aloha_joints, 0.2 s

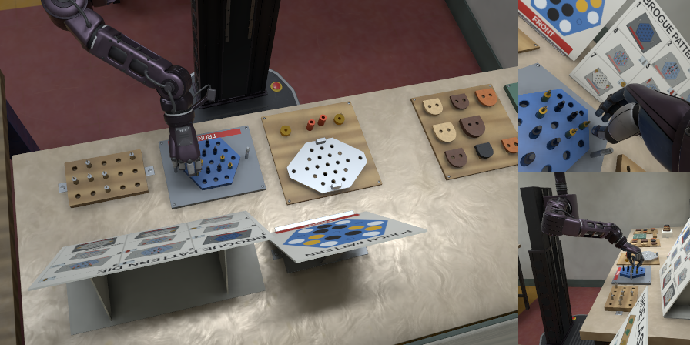R joints 68 74 -88 120 34 -55 69, 476 -276 876, 9 -1 -100, 99 -6 9, 13, tips 12 27 105, 20 52 105, 5 52 105, -8 34 53, -18 33 49. Torso joints 647. Base. Camera 964 -362 1908, -38 20 -90, 29 95 9
[1.180, 1.289, -1.542, 2.103, 0.591, -0.952, 1.211, 0.16, 0.012, 0.027, 0.105, 0.020, 0.052, 0.105, 0.005, 0.052, 0.105, -0.008, 0.034, 0.053, -0.018, 0.033, 0.049, 0.647, 0.000, 0.000, 0.000]

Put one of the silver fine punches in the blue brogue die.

[1.199, 1.389, -1.518, 2.068, 0.683, -0.899, 1.132, 0.22, 0.012, 0.024, 0.104, 0.020, 0.055, 0.105, 0.005, 0.055, 0.105, -0.008, 0.034, 0.054, -0.017, 0.033, 0.049, 0.647, 0.000, 0.000, 0.000]
